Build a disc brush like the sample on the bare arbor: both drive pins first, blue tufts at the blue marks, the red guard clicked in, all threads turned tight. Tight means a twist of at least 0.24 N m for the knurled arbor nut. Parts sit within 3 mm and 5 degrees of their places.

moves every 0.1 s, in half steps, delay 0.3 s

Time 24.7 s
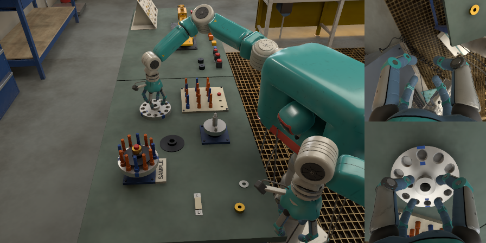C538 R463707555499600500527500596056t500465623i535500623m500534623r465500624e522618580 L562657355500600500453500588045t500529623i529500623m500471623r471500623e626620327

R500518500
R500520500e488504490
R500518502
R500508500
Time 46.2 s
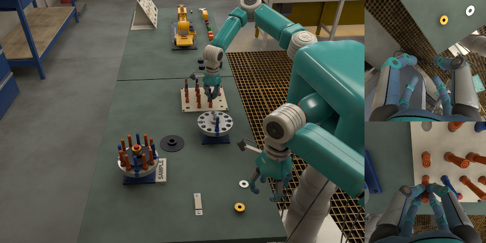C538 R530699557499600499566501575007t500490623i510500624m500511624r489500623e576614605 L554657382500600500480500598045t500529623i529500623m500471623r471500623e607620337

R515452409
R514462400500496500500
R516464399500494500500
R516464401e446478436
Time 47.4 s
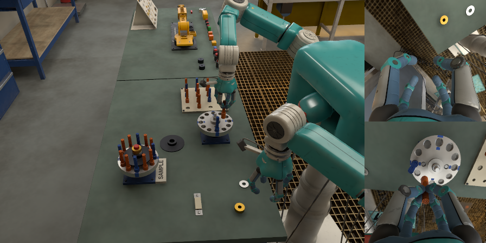C538 R539677501499600499559501581005t500491623i509500623m500510623r490500622e551604572 L554657382500600500480500598045t500529623i529500623m500471623r471500623e607620337

hold
R502498500
hold
hold
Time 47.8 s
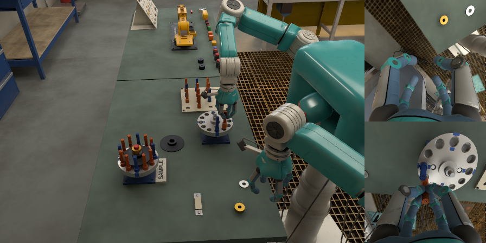C538 R540684497499600500558501581005t500491623i509500623m500510623r490500622e547607565 L554657382500600500480500598045t500529623i529500623m500471623r471500623e607620337

R500502500502500500500
R500506500504500500500
R500508500504500500500
R500506500
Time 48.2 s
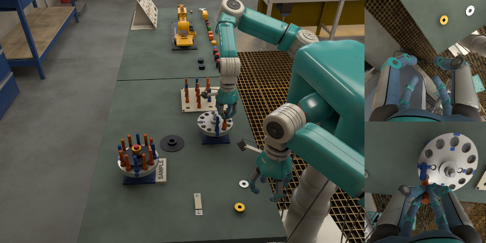C538 R540684496499600500558500581005t500491623i509500623m500510623r490500622e547607565 L554657382500600500480500598045t500529623i529500623m500471623r471500623e607620337

R502504500
R502506500
R502506500
R502506500t500512493i482500489m500482489r517500490
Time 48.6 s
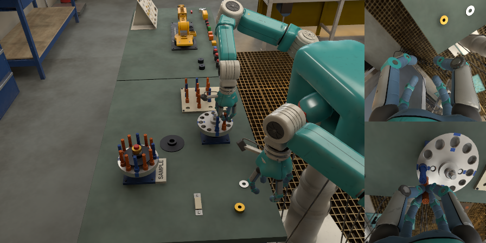C538 R539686496500600502558499581005t500491623i509500623m500510623r490500622e546608564 L554657382500600500480500598045t500529623i529500623m500471623r471500623e607620337

R502506500t500504498i493500497m500493497r506500497
R502504502t500499500i501500500m500501500r499500500
Rt500498500i502500500m500502500r498500500
R502500500t500497499i503500499m500503499r497500499
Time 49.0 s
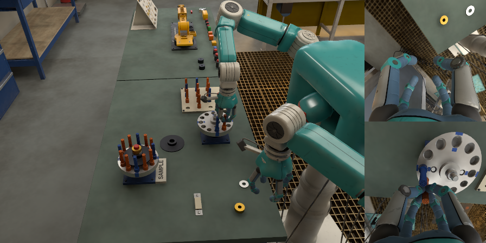C538 R539688496499600502558499581006t500491623i509500623m500510623r490500622e546609563 L554657382500600500480500598045t500529623i529500623m500471623r471500623e607620337

Rt500497499i503500499m500503499r497500499
R500498500t500497500m500503500r497500500
R500494500i504500500r499500500
R502476500r499500501
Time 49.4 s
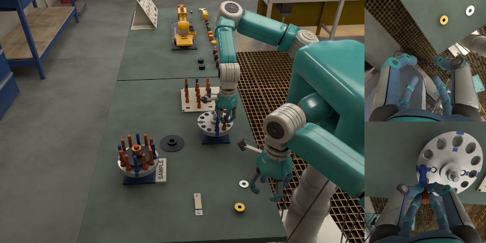C538 R540689496499600502558499581012t500487622i512500623m500513622r487500622e545610563 L554657382500600500480500598045t500529623i529500623m500471623r471500623e607620337

R502452502t500499501
R500426508
R495416522t500497500i502500500m500502500r498500500
R482444551500502500500t500498500e532474551
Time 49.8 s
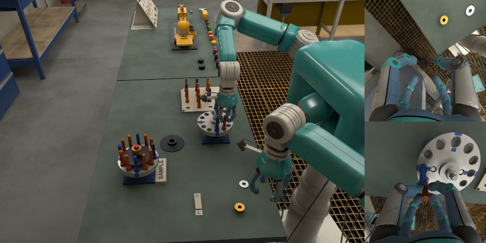C538 R539684497499600502558499581016t500485623i516500623m500515623r485500623e547607564 L554657382500600500480500598045t500529623i529500623m500471623r471500623e607620337

R471484581500504500500e535494569
R466514595500506500500
R466530595498506500500
R468536593498504500500
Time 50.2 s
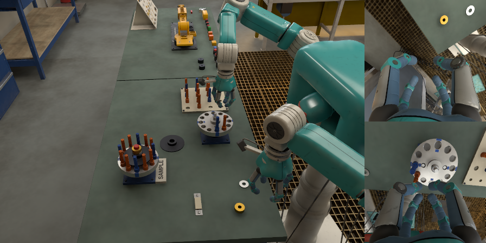C538 R535673507499600502560499580020t500483623i517500623m500517623r483500623e553602575 L554657382500600500480500598045t500529623i529500623m500471623r471500623e607620337

R468536593500504500500
R466534593500506502500
R466534593500506500500
R466536593500504500500e531514535
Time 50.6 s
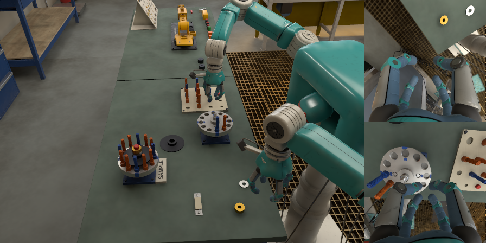C538 R528681528500600500563500578020t500483623i517500623m500517623r483500623e561608590 L554657382500600500480500598045t500529623i529500623m500471623r471500623e607620337

R469540589498504500500e527512529
R473548579500504500500
R478558565500504500500
R489556538
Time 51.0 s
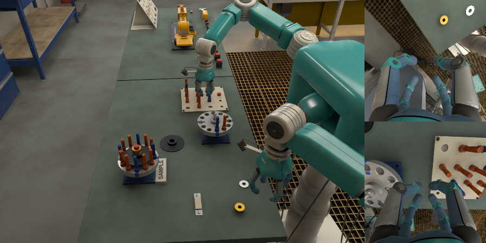C538 R520688546499600500565501576020t500483623i517500623m500517623r483500623e566611596 L554657382500600500480500598045t500529623i529500623m500471623r471500623e607620337

R498546512500500502500
R502524500
R502506498
hold
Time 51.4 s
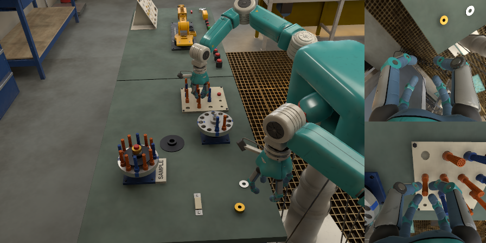C538 R516702557500600499567501574020t500483623i517500623m500517623r483500623e567617599 L554657382500600500480500598045t500529623i529500623m500471623r471500623e607620337

hold
Rt500505500i496500500m500496500r503500500
R500498500r504500500
Rt500505500i495500500m500495500r504500500
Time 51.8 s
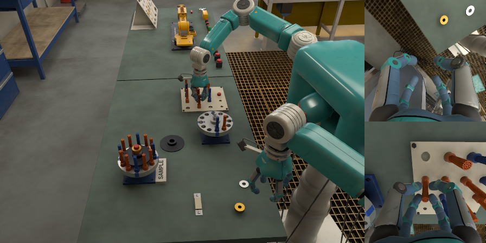C538 R516703557499600499567501574020t500483623i517500623m500517623r483500623e567617599 L554657382500600500480500598045t500529623i529500623m500471623r471500623e607620337

R502498500t500505500i495500500m500495500r505500500
Rt500505500i495500500m500495500r505500500
R502494500t500506500i495500500m500495500r505500500
R502478500t500500499i495500500m500500499r501500500
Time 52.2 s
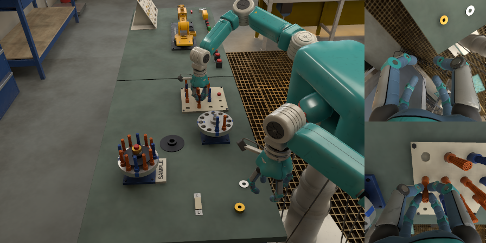C538 R516703557499600499567501574010t500489623i513500623m500513623r487500623e567617599 L554657382500600500480500598045t500529623i529500623m500471623r471500623e607620337

R502458498t500507496i491500495m500490494r509500495
R503436482500502500500t500514491i483500488m500480487r518500488
R505424462t500518488i477500482m500475483r524500483
R508434436500504500500i478500484m500476484r523500484
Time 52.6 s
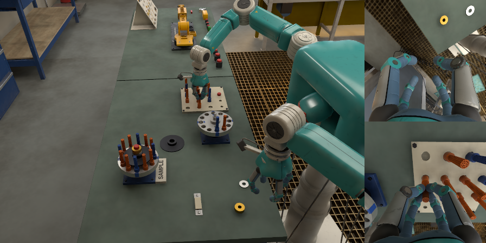C538 R516699557499600499567501574008t500490624i510500624m500512623r489500624e568616600 L554657382500600500480500598045t500529623i529500623m500471623r471500623e607620337

R511454416500504500500t500517489e469478465
R514470404500506500500
R514478400500506500500
R514482400500506500500
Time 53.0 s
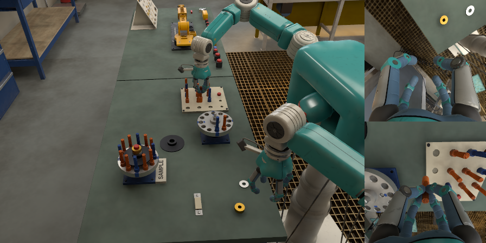C538 R518687546499600499569501573005t500492623i509500622m500511623r490500622e567612598 L554657382500600500480500598045t500529623i529500623m500471623r471500623e607620337

R514482402500506500500
R514480400500506500500e459488432
R514482400498506500500e461486424
R514490402498506500500
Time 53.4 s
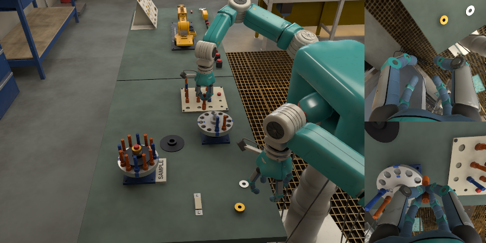C538 R521682525499600500572501570005t500492623i509500622m500511623r490500622e558609587 L554657382500600500480500598045t500529623i529500623m500471623r471500623e607620337

R513500410
R510514436500504500500
R505524464
R505518486
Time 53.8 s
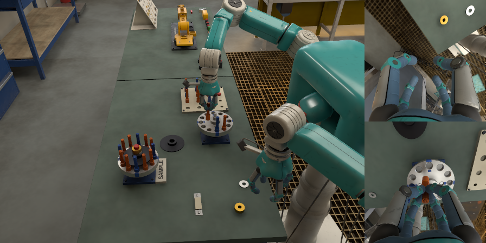C538 R524680503500600499575501566005t500492623i509500622m500511623r490500622e549607571 L554657382500600500480500598045t500529623i529500623m500471623r471500623e607620337

R502504498
hold
hold
R500500502
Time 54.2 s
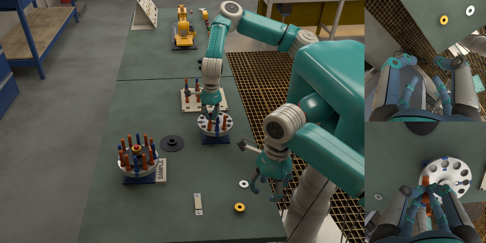C538 R525684496500600500576500565005t500492623i509500622m500511623r490500622e545609562 L554657382500600500480500598045t500529623i529500623m500471623r471500623e607620337

R500504502
R500506500
R502508500
R502508500
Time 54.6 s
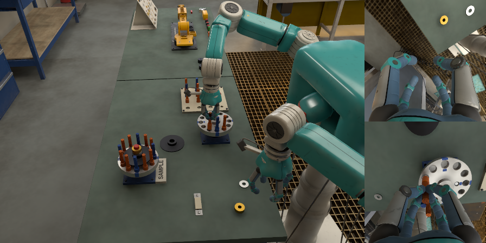C538 R524684496500600499576501565005t500492623i509500622m500511623r490500622e545610563 L554657382500600500480500598045t500529623i529500623m500471623r471500623e607620337

R502508500
R502508500t500508495i488500493m500487493r512500493
R502506502t500501500i499500500m500499500r501500500
R502504502t500499500i501500500m500501500r499500500
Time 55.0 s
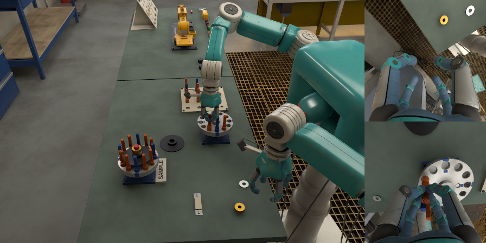C538 R524687496500600499576501565005t500492623i509500622m500511623r490500622e545611562 L554657382500600500480500598045t500529623i529500623m500471623r471500623e607620337

Rt500498500i502500500m500503500r498500500
Rt500497499i503500499m500503499r497500499
Rt500497499i503500499m500503499r497500499
Rm500502500r497500500
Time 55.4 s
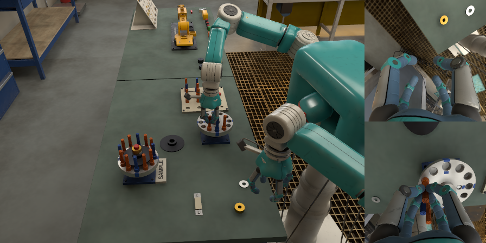C538 R524688496500600499576501565009t500490624i511500623m500512623r488500623e545612562 L554657382500600500480500598045t500529623i529500623m500471623r471500623e607620337

Rt500497500i502500500r499500500
R502486500i502500501r499500501
R502468500
R500442504
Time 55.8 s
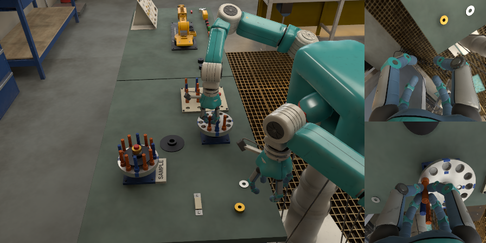C538 R524689496500600499576501565015t500486623i514500622m500515623r485500622e545612562 L554657382500600500480500598045t500529623i529500623m500471623r471500623e607620337

R500418510498498500500
R499424536500494500500t500498500i502500500m500502500r498500500
R495458570500490500500e532478557
R491494592500488500500
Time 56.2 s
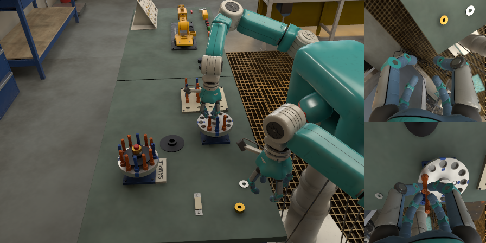C538 R524677497500600499575501566017t500485623i515500623m500516623r484500623e547607565 L554657382500600500480500598045t500529623i529500623m500471623r471500623e607620337

R490518598500486500500
R492528598500484500500
R492530598502486500500
R492530598502486500500
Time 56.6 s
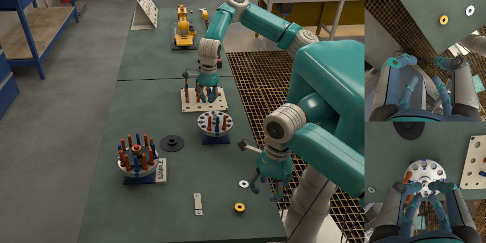C538 R522673512499600499570501571021t500483623i517500623m500517623r483500623e552604575 L554657382500600500480500598045t500529623i529500623m500471623r471500623e607620337

R490530598500486500500
R490530598500486500500
R492530598500486500500e540510542
R492530596500486500500
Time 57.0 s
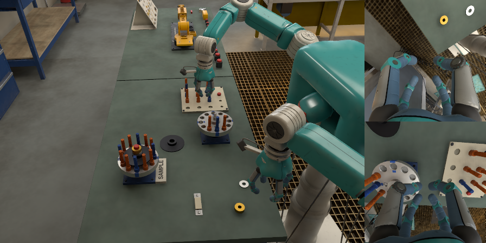C538 R520680534499600499562501579021t500483623i517500623m500517623r483500623e561609590 L554657382500600500480500598045t500529623i529500623m500471623r471500623e607620337

R490532596502486500500
R493540590502486500500
R493552576500488502500
R496554552500492502500
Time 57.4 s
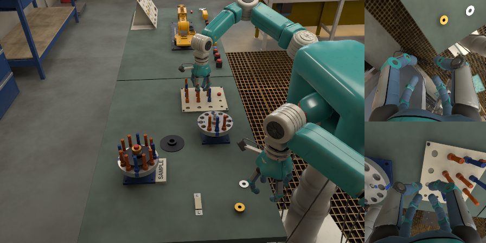C538 R517689558500600499552501586021t500483623i517500623m500517623r483500623e572613601 L554657382500600500480500598045t500529623i529500623m500471623r471500623e607620337

R499550522
R500534502
R502514500
hold
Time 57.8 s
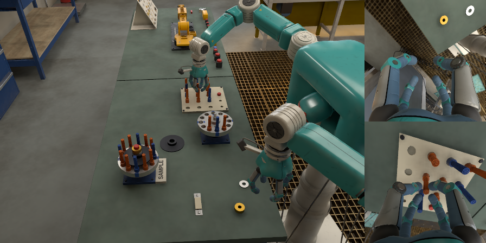C538 R516699570499600499546501589021t500483623i517500623m500517623r483500623e574616604 L554657382500600500480500598045t500529623i529500623m500471623r471500623e607620337

hold
hold
R500498498t500504500i496500500m500496500r505500500
R500500498
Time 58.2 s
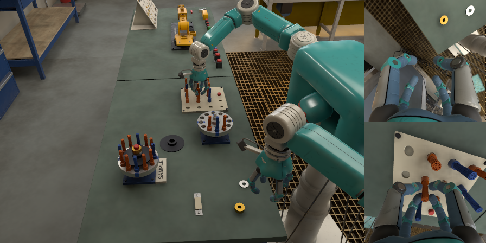C538 R516703570499600499546501589021t500483623i517500623m500517623r483500623e573618604 L554657382500600500480500598045t500529623i529500623m500471623r471500623e607620337

Rt500504500i496500500m500496500r505500500
Rt500504500i495500500m500495500r506500500
R502498500t500504500i495500500r505500500
R502494500t500504500i495500500m500495500r506500499
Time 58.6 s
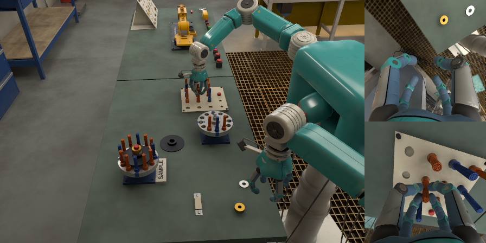C538 R516703569499600499546501589014t500487623i514500623m500514623r487500623e573618604 L554657382500600500480500598045t500529623i529500623m500471623r471500623e607620337

R502480498t500500499i498500499m500498499r503500499
R504462492t500506496i489500494m500489494r512500493
R515448469500496500500t500512493i481500488m500481488r520500487
R526444441500490500500t500516490i476500483m500477484r525500482e500478494
